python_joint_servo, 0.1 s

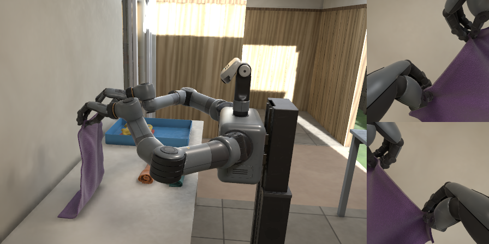R joints 79 65 -63 118 24 -62 69, 663 -71 1221, 67 0 -75, 72 26 64, 0, tips 15 43 121, 24 54 124, 6 54 124, -13 49 121. L joints 75 70 -62 120 24 -58 68, 663 103 1209, 66 1 -75, -72 27 -63, 0, tips 16 -41 122, 24 -56 125, 6 -54 124, -13 -50 121. Torso joints 628. Base. Camera 157 1263 1605, 9 -95 -30, -99 -11 3
right.servo_j([1.375, 1.135, -1.106, 2.055, 0.413, -1.079, 1.204])
right.gripper.move(0.000)
right.move_thumb(0.015, 0.043, 0.121)
right.move_index(0.024, 0.054, 0.124)
right.move_middle(0.006, 0.054, 0.124)
right.move_ring(-0.013, 0.049, 0.121)
left.servo_j([1.302, 1.226, -1.075, 2.093, 0.415, -1.015, 1.183])
left.gripper.move(0.000)
left.move_thumb(0.016, -0.041, 0.122)
left.move_index(0.024, -0.056, 0.125)
left.move_middle(0.006, -0.054, 0.124)
left.move_ring(-0.013, -0.050, 0.121)
torso.move(0.628)
base.move(0.000, 0.000, 0.000)

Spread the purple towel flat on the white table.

right.servo_j([1.354, 1.154, -1.114, 2.106, 0.385, -1.097, 1.234])
right.move_thumb(0.021, 0.070, 0.107)
right.move_index(0.022, 0.036, 0.115)
right.move_middle(0.006, 0.045, 0.120)
left.servo_j([1.275, 1.244, -1.073, 2.138, 0.397, -1.030, 1.205])
left.move_thumb(0.022, -0.070, 0.107)
left.move_index(0.022, -0.036, 0.116)
left.move_middle(0.006, -0.045, 0.120)
